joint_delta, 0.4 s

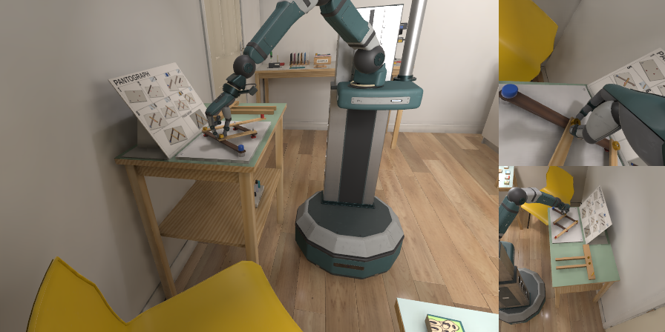R joints 53 39 93 10 0, 456 -506 856, 0 0 -100, 60 -80 0, 5, tips 16 32 124, 16 59 126, 7 45 63. Torso joints 556. Base. Camera 1284 -164 1174, -85 -25 -46, -25 97 -7

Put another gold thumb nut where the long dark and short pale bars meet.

R499500501499501507t500495500i499504500m500500500 B500500500
